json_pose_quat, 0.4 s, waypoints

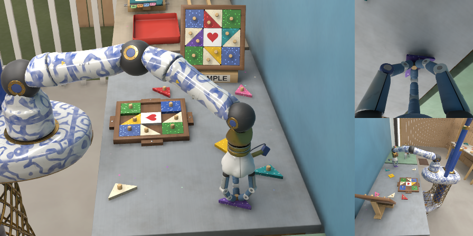R 639 -237 27, 0 0 -100, -4 -100 0, 8, tips 0 -11 146, 11 6 146, -10 7 146. Base. Camera 432 -1361 991, 4 85 -53, 100 -6 -2
{"arm": {"position": [0.639, -0.237, 0.027], "rotation": [0.001, -1.000, 0.018, 0.001], "gripper": 0.008, "thumb": [0.000, -0.011, 0.146], "index": [0.011, 0.006, 0.146], "middle": [-0.010, 0.007, 0.146]}, "base": [0.000, 0.000, 0.000]}

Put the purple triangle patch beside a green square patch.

{"arm": {"position": [0.625, -0.207, 0.064], "rotation": [0.001, -0.998, -0.064, 0.001], "gripper": 0.010, "thumb": [0.000, 0.009, 0.134], "index": [-0.013, -0.008, 0.128], "middle": [0.013, -0.008, 0.129]}, "base": [0.000, 0.000, 0.001]}
